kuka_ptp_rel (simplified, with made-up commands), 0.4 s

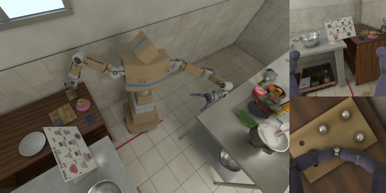R joints 53 127 -131 94 -11 -5 -104, -132 -746 19, -10 -39 -91, -97 25 0, 8, tips 0 -14 130, 0 11 131. L joints 84 59 -58 62 -84 69 114, 435 291 368, 8 -99 -7, -100 -7 -5, 126, tips 0 75 146, 0 -74 147. Torso joints 497. Base. Camera 786 -300 1235, -48 20 -85, 27 96 7

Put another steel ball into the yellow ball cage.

R: PTP_REL {A1 -11.07, A2 8.67, A3 13.83, A4 9.92, A5 -4.38, A6 3.61, A7 -2.93}
R: GRIP(0.0)
L: PTP_REL {A1 -0.06, A2 -0.04, A3 -0.05, A4 -0.04, A5 0.05, A6 0.00, A7 -0.04}
